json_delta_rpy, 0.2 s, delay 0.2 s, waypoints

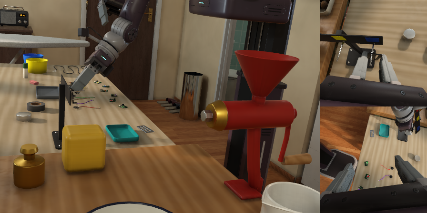R 430 -27 1059, -15 66 -73, 85 46 24, 94. L 557 289 899, 60 31 -74, 17 -95 -26, 29. Camera 523 1301 1154, -20 -94 -28, -98 18 9

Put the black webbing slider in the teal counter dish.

{"right": {"position": {"x": -0.6, "y": 0.1, "z": 0.0}, "rotation": {"roll": 0.0, "pitch": -0.1, "yaw": 0.0}}, "left": {"position": {"x": -31.2, "y": -4.6, "z": 10.0}, "rotation": {"roll": 0.0, "pitch": -0.1, "yaw": 0.0}, "grip": 0.22}}
